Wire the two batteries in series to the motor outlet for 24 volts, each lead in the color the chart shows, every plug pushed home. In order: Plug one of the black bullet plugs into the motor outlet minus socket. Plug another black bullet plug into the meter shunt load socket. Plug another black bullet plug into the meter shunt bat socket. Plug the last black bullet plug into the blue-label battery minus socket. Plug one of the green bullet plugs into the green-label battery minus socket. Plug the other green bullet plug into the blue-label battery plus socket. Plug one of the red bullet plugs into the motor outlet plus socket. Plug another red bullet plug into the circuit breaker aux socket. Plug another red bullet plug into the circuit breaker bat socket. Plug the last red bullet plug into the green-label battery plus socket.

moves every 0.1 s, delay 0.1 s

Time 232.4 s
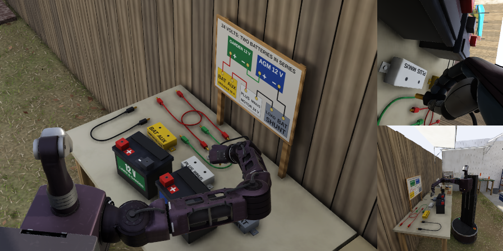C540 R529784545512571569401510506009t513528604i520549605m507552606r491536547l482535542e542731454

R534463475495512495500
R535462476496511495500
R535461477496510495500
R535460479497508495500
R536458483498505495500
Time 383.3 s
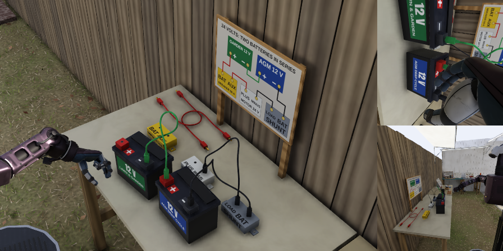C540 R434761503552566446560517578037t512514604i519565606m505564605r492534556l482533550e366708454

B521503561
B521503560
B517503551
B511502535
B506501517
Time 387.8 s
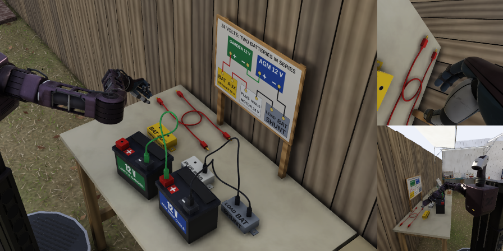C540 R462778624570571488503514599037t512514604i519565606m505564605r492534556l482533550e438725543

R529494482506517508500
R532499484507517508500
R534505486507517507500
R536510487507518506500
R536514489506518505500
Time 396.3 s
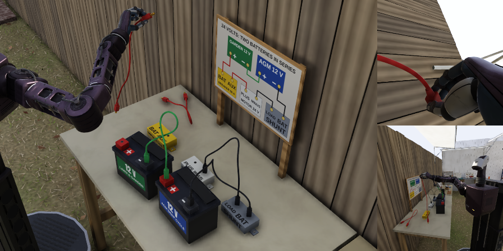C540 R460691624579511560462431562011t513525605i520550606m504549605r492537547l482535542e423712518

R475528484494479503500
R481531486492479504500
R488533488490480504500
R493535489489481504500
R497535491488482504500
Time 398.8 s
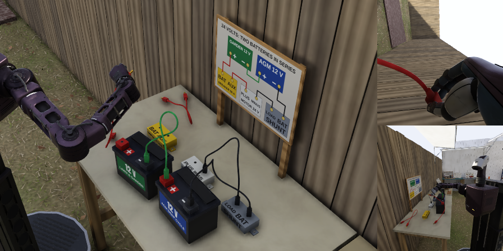C540 R442745609522559577425460553012t512525605i520549606m505550605r492537547l482535542e415731510

R490554508481488495500i498489496m500487493e521489519
R491552515482488496500e527489527
R492551521483487496500e532490537
R493550528485486497500e536493549
R495548534486485497500
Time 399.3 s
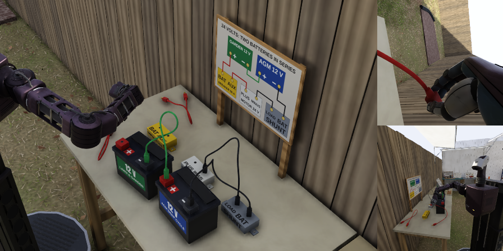C540 R437771614514579560413480545011t513525605i520550606m506549605r492537547l482535542e426726520

R497546539488484497500
R498543542490483497500
R499545541494482497500
R499547537497482496500
R499548527501484496500
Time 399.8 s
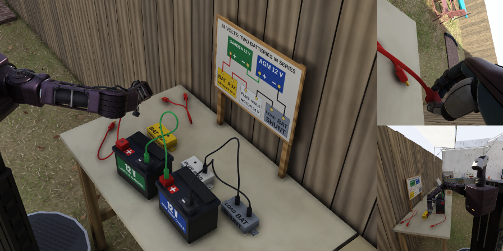C540 R436794631502588548403490522011t513526605i520550606m506549605r492537547l482535542e441725553

R499545518503486496500
R499539509504490496500
R499532504504494497500
R499525501502497498500e497514515
R499518500501499499500t503521492i498491497m498489494
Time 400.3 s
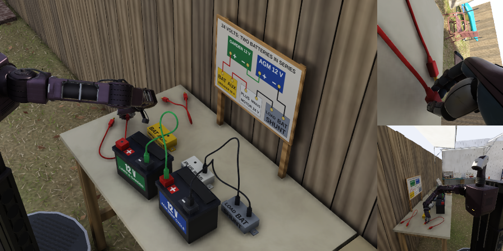C540 R436815640496586550400495501011t513526605i520550606m506549605r492537547l482535542e441735573

R499509500t502518494i499493498m498490495
hold
Ri499492497
hold
hold
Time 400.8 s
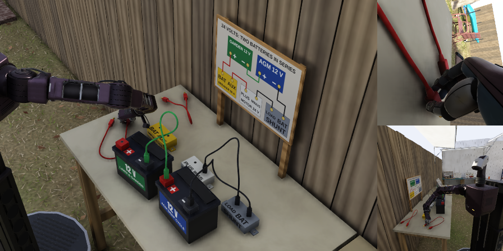C540 R436820640497586551400496500012t514525605i520550606m505549605r492537547l482535542e441737575

hold
hold
hold
R499499499
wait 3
Rt500514496i499494499m500492497
Rt500505499i500498500m500497499
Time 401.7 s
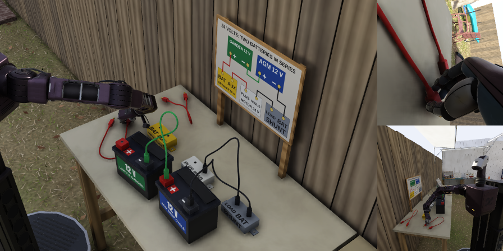C540 R436820640497586551400496500012t514525605i520550606m505549605r492537547l482535542e441737575

Rt500499500i500501500m500501500
Rt500497500i500503500m500503500
Rt500495499i500505499m500505499
Rt500487499i500515499m500515500r500498502l501498502
Rt499491499i500512499m500513500r500499503l500498504
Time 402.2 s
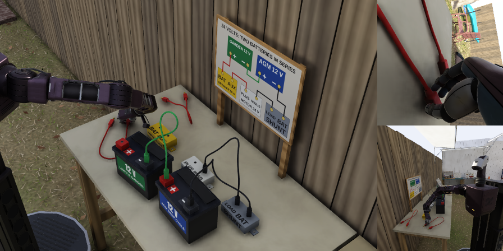C540 R436820640497586551400496500020t513521605i520554606m505553605r492537547l482535542e441737575

Rr500499504l500499503
Rt499500500m500502500r500499503l500500505
Rr500498503
Rr500498503
hold
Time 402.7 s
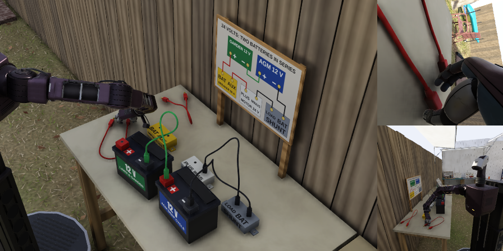C540 R436820640497586551400496500038t512514604i520565605m505564605r492533553l482533549e441737575

Rr500500502l500500501
hold
R500498501
R502488503500502502500r500501501
R504475506500504504500
R503465512501509508500
R501461518501513511500
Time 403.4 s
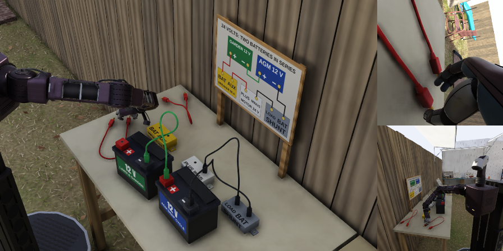C540 R437816641496586551400494502038t512514604i520565605m505564605r492534555l482533550e441736574

R500463521502516514500
R500468521502517514500
R501473519502517514500
R501476518502517513500
R502479518502517513500
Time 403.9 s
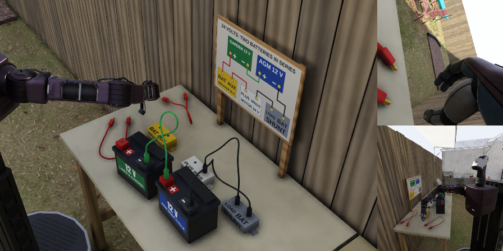C540 R437799650492583555407473526038t512514604i520565605m505564605r492534555l482533550e442732571

R503481517502518513500
R507484516503518512500
R510486516503519512500
R513491515502518511500
R516496513501519511500
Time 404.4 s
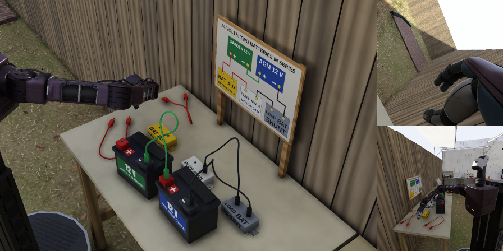C540 R441790659492579561429452552038t512514604i520565605m505564605r492534555l482533550e442732569

R517501510501519510500
R519503508501519510500
R518505506501519509500
R518506506500520509500
R518507505499520509500
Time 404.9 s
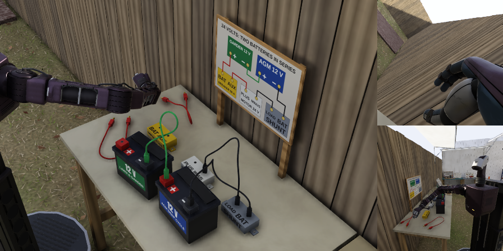C540 R450791663498577564457442569038t512514604i520565605m505564605r492534555l482533550e441736569

R517506504499520509500
R517506504498519509500e499505500
R517506504497519509500
R518505504496519509500
R517505504496519509500
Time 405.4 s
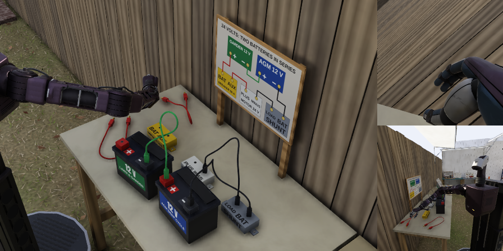C540 R460795666506580560491440580038t512514604i520565605m505564605r492534555l482533550e440739568

R517504504495519510500
R516505505495518510500
R517505505494518511500
R517506505493518511500
R517506505493517512500
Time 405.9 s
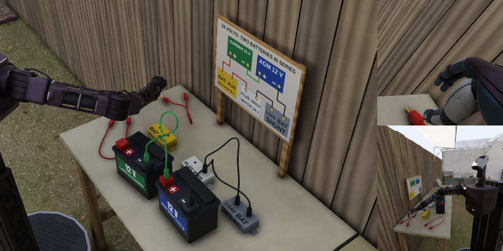C540 R467797667508585552522448582038t512514604i520565605m505564605r492534555l482533550e439743569

R516507505493516512500
R515507506493516512500
R513509505493516513500
R511511505494515514500
R510512505494515514500
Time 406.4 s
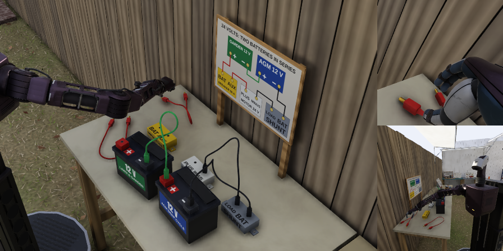C540 R476802669500592539556468576038t512514604i520565605m505564605r492534555l482533550e438746576

R507513504494513514500
R503512504495512513500
R501510502497510510500
R500507502498507507500
R500504500499504504500
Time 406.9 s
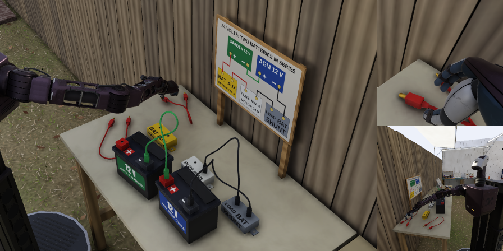C540 R478808671487593533575487564038t512514604i520565605m505564605r492534555l482533550e436748585

R499501500499502502500
hold
hold
hold
R496503503499500499500
R495508506498500498500
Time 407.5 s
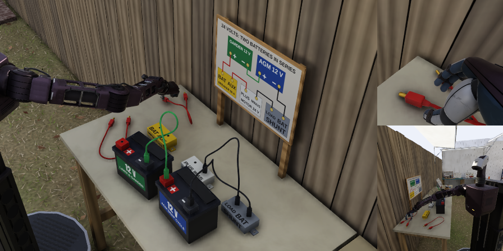C540 R478809671486593533577490563038t512514604i520565605m505564605r492534555l482533550e435748587

R492513510497501497500
R492516512497502497500
R492516511497501497500
R494514508
R496510505
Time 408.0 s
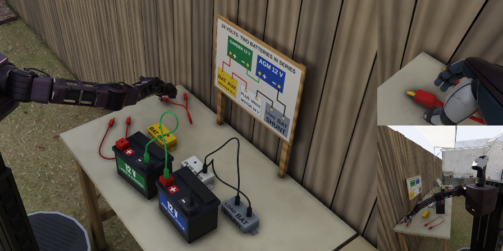C540 R476815675489595529578490562038t512514604i520565605m505564605r492534555l482533550e432751593

R498507504
R498503502
hold
hold
hold
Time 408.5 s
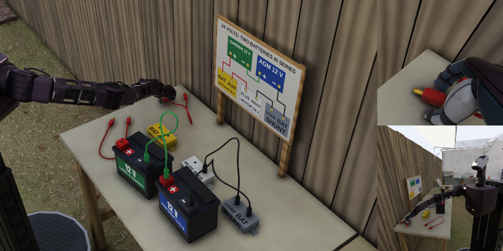C540 R475819677490595528578490562038t512514604i520565605m505564605r492534555l482533550e430753597

hold
Rt500505500i500495500m500495500
hold
Ri500495500m500495500
Rt500504500i500495500m500495500
Rt500504500i500495500m500495500
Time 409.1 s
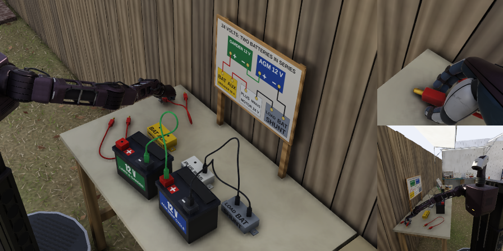C540 R475819677490595528578490562028t513519604i520560605m505559605r492534555l482533550e430753597

Ri500495500m500495500
Rt500504500i500495500m500495500
Rt500504500i500495500m500495500
Rt500504500i500495500m500495500
Rt500504500i500495500m500495500
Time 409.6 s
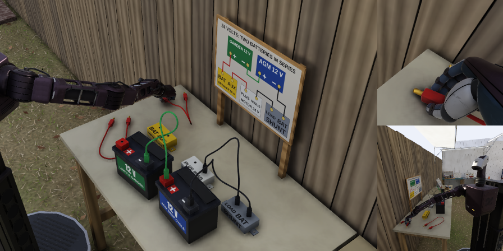C540 R475819677490595528578490562016t513524604i520553605m505552605r492534555l482533550e430753597

Rt500501500i500499500m500499500
Rt501510497i499496498m500496498r500500499
Rt502519494i498493497m500493496r500500497l501500498
Rt502523491i498490496m500490495
hold
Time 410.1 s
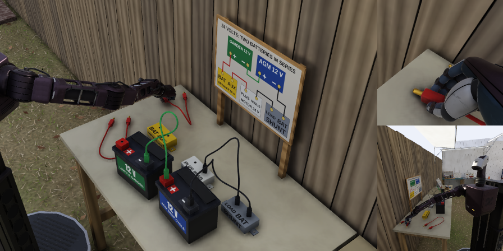C540 R475819677490595528578490562012t513525604i520551605m505550605r492534554l482533549e430753597

Ri498488496m499489495r500500498l500500498
Rt502521492r500500498
Rr500500498l500500498
hold
Ri498489496r500500498l501501498
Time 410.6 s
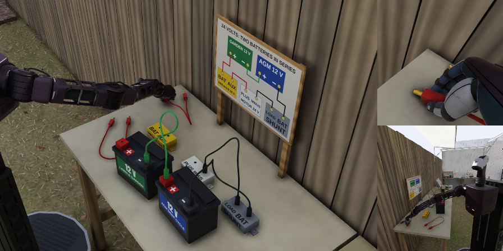C540 R475819677490595528578490562012t513526604i520551605m505550605r492534551l482533546e430753597

hold
hold
Rr500501498l500500498
hold
hold
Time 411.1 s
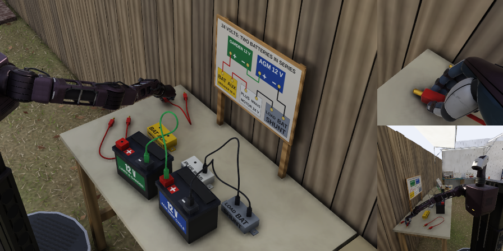C540 R475819677490595528578490562012t513526604i520551605m505550605r492534548l482534544e430753597

hold
R499496500r499501499l500501500
R500483499498501499500
R502468496496503498500
R506458491492506495500
